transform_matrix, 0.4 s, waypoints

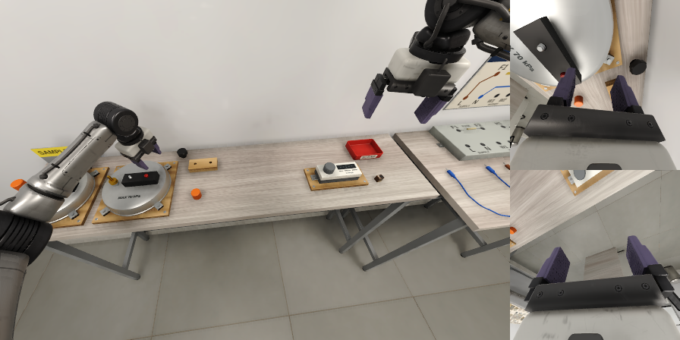R 609 -213 368, 0 0 -100, 0 -100 0, 94. L 605 441 116, 11 1 -99, 97 -23 11, 59. Base. Camera 235 12 592, 62 10 -78, 16 -99 0
right matrix: 1.000 0.000 0.000 0.609 0.000 -1.000 -0.001 -0.213 0.000 0.001 -1.000 0.368; gripper: 0.094
left matrix: 0.230 0.966 0.113 0.605 0.972 -0.233 0.013 0.441 0.039 0.107 -0.993 0.116; gripper: 0.059
base: 0.000 0.000 0.000

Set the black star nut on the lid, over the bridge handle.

right matrix: 1.000 0.000 0.000 0.609 0.000 -1.000 0.000 -0.213 0.000 0.000 -1.000 0.368
left matrix: 0.767 0.578 0.280 0.681 0.585 -0.809 0.067 0.411 0.265 0.112 -0.958 0.086
